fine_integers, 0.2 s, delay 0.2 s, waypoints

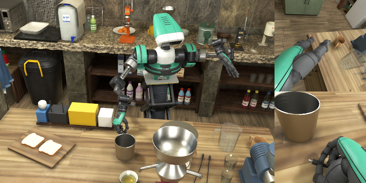R 704 -406 36, 30 32 -90, 64 -77 -6, 0, tips 19 36 106, 19 56 108, 7 44 69, -10 40 62, -21 40 56. L 501 287 334, 63 -50 -59, -38 -86 33, 48, tips 69 -87 87, 34 -144 97, 5 -157 98, -23 -148 94, -49 -123 83. Base. Camera 2040 -572 1209, -83 15 -54, 16 99 3
70419,-40554,3645,-27083,-9567,-5909,0,1857,3557,10578,1901,5627,10760,656,4362,6946,-999,4037,6155,-2112,4028,5551,50068,28651,33421,24218,-2992,10641,4783,6912,-8726,8662,3373,-14360,9651,517,-15659,9751,-2313,-14755,9380,-4911,-12302,8310,0,0,0

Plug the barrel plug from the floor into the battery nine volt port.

66726,-35670,11911,-26752,-7305,-3920,0,1952,5024,9693,2173,4146,9836,656,4364,6462,-997,4088,5829,-2099,4061,5282,50044,28705,33397,24232,-2978,10645,4783,6912,-8726,8662,3410,-14578,9329,517,-15659,9751,-2313,-14755,9380,-4942,-12394,8168,-7,1,-1
